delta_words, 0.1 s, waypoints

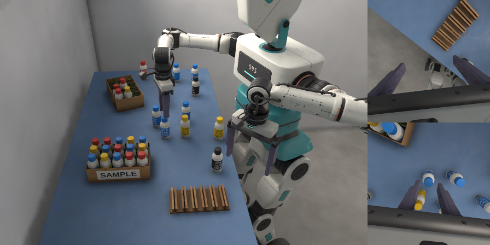R -82 776 1126, 0 100 0, -32 0 95, 46. L 206 706 746, 0 100 0, -78 0 63, 128. Base. Camera 919, 0 60 80, 100 0 0

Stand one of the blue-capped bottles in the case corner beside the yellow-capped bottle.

R left 1 down 26 near 1 tipnear 1 tipleft 1 L left 1 away 1 cw 1 B500500500
